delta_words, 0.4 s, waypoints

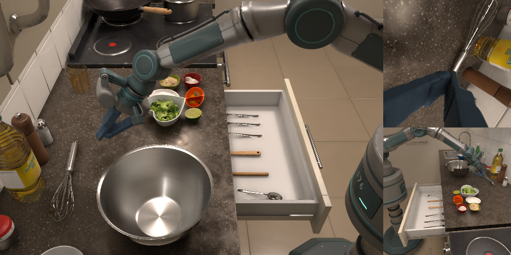R -246 662 678, -60 78 -16, -75 -62 -21, 0. Camera 892, 0 69 73, 100 1 0

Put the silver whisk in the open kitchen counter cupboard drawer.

R left 89 down 30 near 16 tipnear 2 cw 8 tipleft 10 open 1
